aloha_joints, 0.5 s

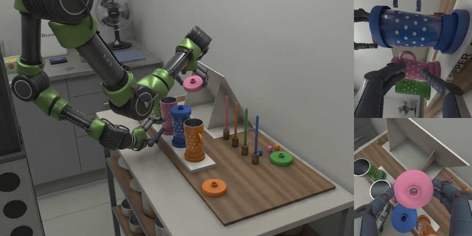R joints -28 25 88 44 -97 68, 581 150 1162, 40 35 -85, 75 -65 9, 73, tips 0 -44 145, 12 46 147, -12 45 147. L joints -40 -21 86 -68 -52 99, 448 175 996, 93 34 14, 13 5 -99, 29, tips 0 24 146, 12 -23 147, -12 -23 147. Torso joints 837. Base. Camera -38 -1155 1698, 35 83 -43, 91 -40 -4
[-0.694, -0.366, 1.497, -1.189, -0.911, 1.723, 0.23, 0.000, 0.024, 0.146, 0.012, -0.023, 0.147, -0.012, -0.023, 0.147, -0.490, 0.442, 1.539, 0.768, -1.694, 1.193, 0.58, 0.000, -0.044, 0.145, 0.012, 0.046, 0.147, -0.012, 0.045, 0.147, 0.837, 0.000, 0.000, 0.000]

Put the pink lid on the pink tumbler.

[-0.695, -0.366, 1.497, -1.188, -0.911, 1.722, 0.23, 0.000, 0.024, 0.146, 0.012, -0.023, 0.146, -0.012, -0.023, 0.147, -0.681, 0.666, 1.111, 0.732, -1.855, 1.250, 0.46, 0.000, -0.030, 0.144, 0.012, 0.033, 0.146, -0.012, 0.033, 0.147, 0.837, 0.000, 0.000, 0.000]
